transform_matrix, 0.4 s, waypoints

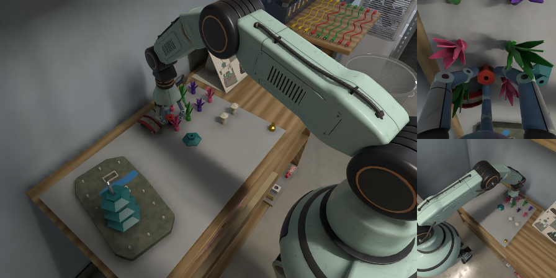R 634 -122 799, 0 0 -100, -87 50 0, 32, tips 0 -25 146, 21 12 146, -20 12 146. Base. Camera 73 374 1516, 40 -52 -75, -79 -61 0
matrix: -0.499 -0.867 0.003 0.634 -0.867 0.499 0.002 -0.122 -0.003 -0.001 -1.000 0.799; gripper: 0.032; thumb: 0.000 -0.025 0.146; index: 0.021 0.012 0.146; middle: -0.020 0.012 0.146
base: 0.000 0.000 0.000

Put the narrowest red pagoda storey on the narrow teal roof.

matrix: -0.540 -0.842 0.003 0.630 -0.842 0.540 0.002 -0.127 -0.003 -0.002 -1.000 0.817; gripper: 0.017; thumb: 0.000 -0.019 0.144; index: 0.013 0.007 0.143; middle: -0.012 0.007 0.143
